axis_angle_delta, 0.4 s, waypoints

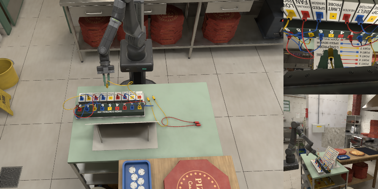R 441 -198 199, 67 4 -74, -14 99 -8, 13. Base. Camera 1490 17 1536, -58 1 -81, 3 100 -1

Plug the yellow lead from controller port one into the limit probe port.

position: -0.8 0.2 -8.5; rotation: 0.10 0.62 0.78 9.2; gripper: 0.0
base: 0.0 0.0 0.0
